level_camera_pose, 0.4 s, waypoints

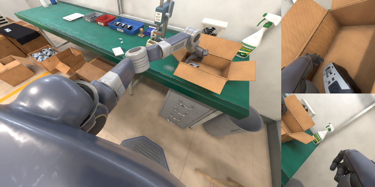R 525 268 86, 41 86 29, 29 -42 86, 28, tips 16 17 106, 16 76 108, 6 44 74, -10 40 66, -21 39 59. L 353 436 537, -2 100 5, -92 0 -40, 96, tips 15 30 112, 21 -123 113, 4 -123 114, -13 -124 110, -29 -120 90. Camera 480, 0 83 55, 100 0 0
R631567272541586529529458586028t500500500i500500500m500500500r500500500l500500500 L588609384498600505408500460096t500500500i500500500m500500500r500500500l500500500

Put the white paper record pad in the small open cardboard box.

R631567271541587529529458586028 L585587385497599512408502461096t501501500r501500500
